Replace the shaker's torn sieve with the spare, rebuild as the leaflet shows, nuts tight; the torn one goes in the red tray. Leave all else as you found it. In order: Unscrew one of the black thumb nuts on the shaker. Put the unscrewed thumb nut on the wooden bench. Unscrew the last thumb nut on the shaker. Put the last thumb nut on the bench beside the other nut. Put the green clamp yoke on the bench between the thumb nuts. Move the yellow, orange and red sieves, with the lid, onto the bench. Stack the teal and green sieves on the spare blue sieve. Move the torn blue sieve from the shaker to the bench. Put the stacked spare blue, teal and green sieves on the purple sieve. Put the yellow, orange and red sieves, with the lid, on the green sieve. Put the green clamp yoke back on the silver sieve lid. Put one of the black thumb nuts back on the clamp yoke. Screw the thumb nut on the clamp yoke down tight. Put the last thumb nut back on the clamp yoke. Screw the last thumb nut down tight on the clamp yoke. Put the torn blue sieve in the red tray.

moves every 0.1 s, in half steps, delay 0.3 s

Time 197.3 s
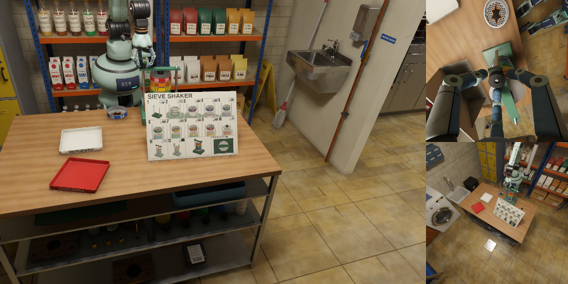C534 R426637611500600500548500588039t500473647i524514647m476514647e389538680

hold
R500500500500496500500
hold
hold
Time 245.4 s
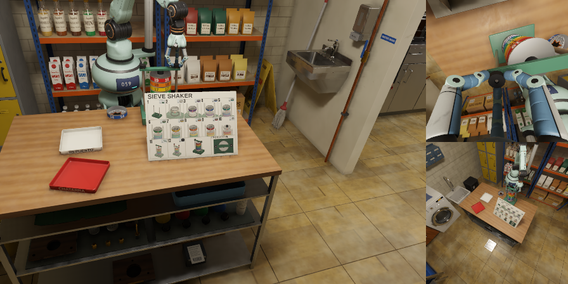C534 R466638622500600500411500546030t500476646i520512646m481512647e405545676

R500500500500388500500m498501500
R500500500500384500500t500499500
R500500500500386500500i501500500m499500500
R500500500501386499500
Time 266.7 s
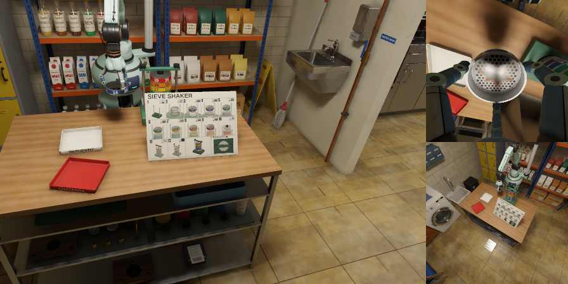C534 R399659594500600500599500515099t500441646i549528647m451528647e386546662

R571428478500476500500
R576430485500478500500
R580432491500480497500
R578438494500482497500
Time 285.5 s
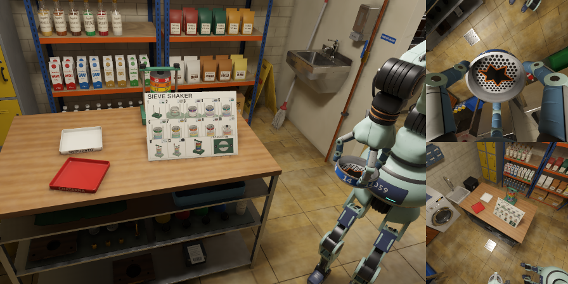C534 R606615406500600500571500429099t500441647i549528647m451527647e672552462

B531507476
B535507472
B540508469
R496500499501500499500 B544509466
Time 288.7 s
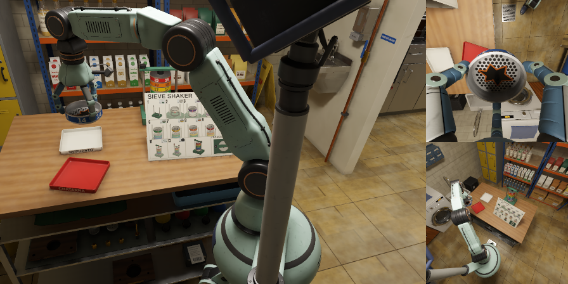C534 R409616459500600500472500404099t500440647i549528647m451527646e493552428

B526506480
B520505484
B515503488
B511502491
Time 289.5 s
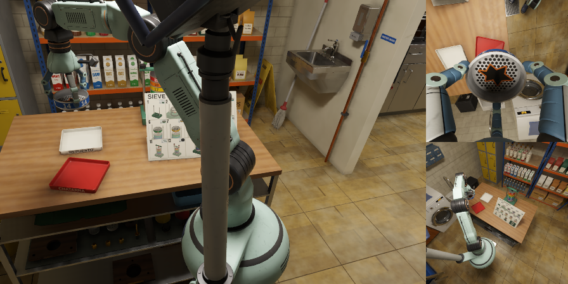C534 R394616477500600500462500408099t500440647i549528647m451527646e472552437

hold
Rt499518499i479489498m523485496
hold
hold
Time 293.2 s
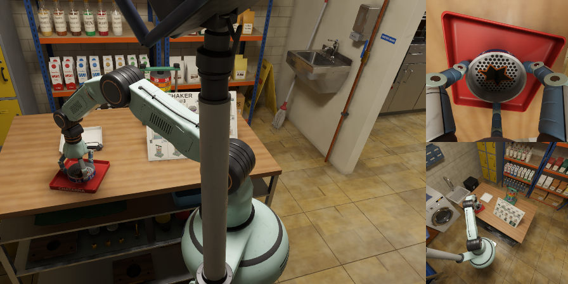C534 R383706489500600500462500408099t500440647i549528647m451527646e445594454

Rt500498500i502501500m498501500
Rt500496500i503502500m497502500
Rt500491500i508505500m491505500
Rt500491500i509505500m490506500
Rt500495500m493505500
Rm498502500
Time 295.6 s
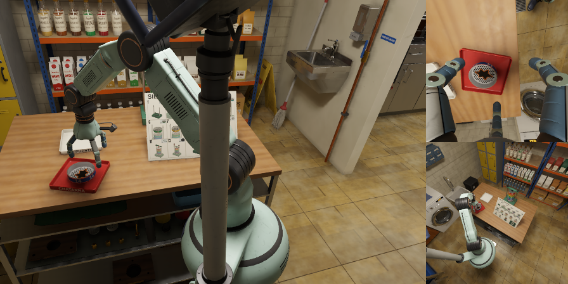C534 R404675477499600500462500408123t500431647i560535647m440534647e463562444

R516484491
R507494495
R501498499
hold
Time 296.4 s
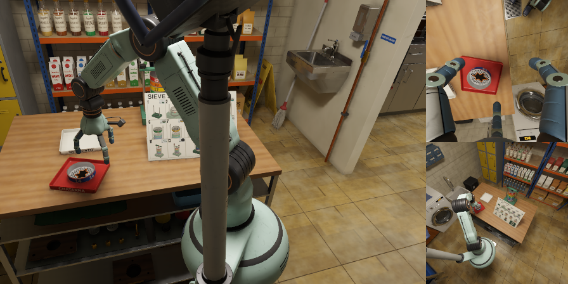C534 R412667473500600500462500408123t500431647i560535647m440534647e472552439

hold
hold
hold
hold
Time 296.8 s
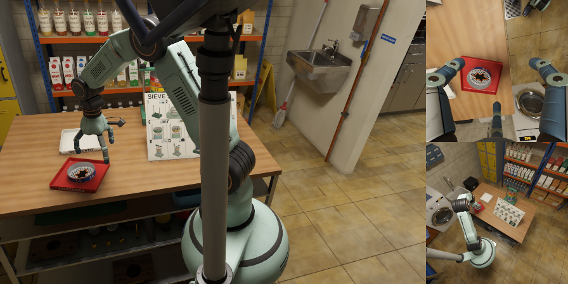C534 R412667473500600500462500408123t500431647i560535647m440534647e472552439

done
